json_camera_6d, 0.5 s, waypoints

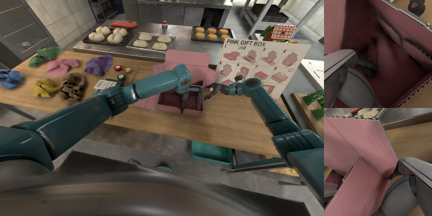R 225 -84 614, -88 41 23, -7 -60 80, 95, tips 15 -7 123, 21 100 126, 4 106 126. L 119 -13 614, 1 85 52, -24 51 -83, 96, tips 14 9 122, 21 -106 124, 2 -97 126. Base. Camera 542, 0 -56 -83
{"right": {"position": [0.225, -0.084, 0.614], "rotation": [-0.471, -0.686, -0.555, -0.069, -0.599, 0.798], "gripper": 0.095, "thumb": [0.015, -0.007, 0.123], "index": [0.021, 0.100, 0.126], "middle": [0.004, 0.106, 0.126]}, "left": {"position": [0.119, -0.013, 0.614], "rotation": [0.972, 0.120, -0.204, -0.236, 0.511, -0.826], "gripper": 0.096, "thumb": [0.014, 0.009, 0.122], "index": [0.021, -0.106, 0.124], "middle": [0.002, -0.097, 0.126]}, "base": [0.000, 0.000, 0.000]}

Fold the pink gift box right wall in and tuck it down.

{"right": {"position": [0.224, -0.082, 0.618], "rotation": [-0.474, -0.689, -0.548, -0.076, -0.588, 0.805], "gripper": 0.096, "thumb": [0.017, -0.007, 0.123], "index": [0.021, 0.106, 0.124], "middle": [0.004, 0.106, 0.126]}, "left": {"position": [0.122, -0.001, 0.626], "rotation": [0.966, 0.125, -0.226, -0.258, 0.478, -0.839], "gripper": 0.096, "thumb": [0.018, 0.008, 0.123], "index": [0.021, -0.106, 0.123], "middle": [0.013, -0.136, 0.114]}, "base": [0.000, 0.000, 0.000]}
